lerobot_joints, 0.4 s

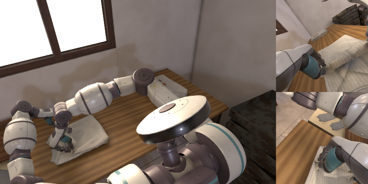R joints 141 -4 -101 84 103 -64 1, 632 316 83, 0 -35 -94, 12 93 -35, 0, tips 21 42 153, 31 59 154, 8 60 154. L joints 102 44 -45 67 109 -90 -66, 849 310 83, 0 -20 -98, -7 98 -20, 1, tips 22 -45 153, 32 -67 155, 6 -66 154. Torso joints 280. Base. Camera -186 318 962, 71 -40 -58, -52 -86 -3
{"right_j1.pos": 140.6, "right_j2.pos": -3.5, "right_j3.pos": -101.1, "right_j4.pos": 83.6, "right_j5.pos": 102.7, "right_j6.pos": -63.6, "right_j7.pos": 1.5, "right_grip.pos": 0, "right_thumb_x.pos": 21.0, "right_thumb_y.pos": 41.8, "right_thumb_z.pos": 152.9, "right_index_x.pos": 30.7, "right_index_y.pos": 58.8, "right_index_z.pos": 153.6, "right_middle_x.pos": 7.8, "right_middle_y.pos": 59.9, "right_middle_z.pos": 154.1, "left_j1.pos": 101.9, "left_j2.pos": 44.2, "left_j3.pos": -45.0, "left_j4.pos": 67.3, "left_j5.pos": 108.6, "left_j6.pos": -90.4, "left_j7.pos": -65.8, "left_grip.pos": 1, "left_thumb_x.pos": 22.0, "left_thumb_y.pos": -45.2, "left_thumb_z.pos": 153.3, "left_index_x.pos": 32.5, "left_index_y.pos": -67.0, "left_index_z.pos": 154.8, "left_middle_x.pos": 6.0, "left_middle_y.pos": -66.5, "left_middle_z.pos": 154.0, "t1.pos": 280.3, "forward.pos": 0.0, "left.pos": 0.0, "turn_left.pos": 0.0}

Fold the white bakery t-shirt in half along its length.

{"right_j1.pos": 140.6, "right_j2.pos": -3.4, "right_j3.pos": -101.2, "right_j4.pos": 83.7, "right_j5.pos": 102.7, "right_j6.pos": -63.5, "right_j7.pos": 1.5, "right_grip.pos": 0, "right_thumb_x.pos": 25.6, "right_thumb_y.pos": 74.7, "right_thumb_z.pos": 139.8, "right_index_x.pos": 28.2, "right_index_y.pos": 39.7, "right_index_z.pos": 144.0, "right_middle_x.pos": 6.7, "right_middle_y.pos": 49.6, "right_middle_z.pos": 148.0, "left_j1.pos": 102.0, "left_j2.pos": 44.2, "left_j3.pos": -45.0, "left_j4.pos": 67.4, "left_j5.pos": 108.6, "left_j6.pos": -90.4, "left_j7.pos": -65.7, "left_grip.pos": 0, "left_thumb_x.pos": 25.2, "left_thumb_y.pos": -78.4, "left_thumb_z.pos": 138.7, "left_index_x.pos": 28.8, "left_index_y.pos": -46.4, "left_index_z.pos": 144.9, "left_middle_x.pos": 6.6, "left_middle_y.pos": -56.2, "left_middle_z.pos": 148.5, "t1.pos": 280.6, "forward.pos": 0.1, "left.pos": 0.0, "turn_left.pos": 0.0}
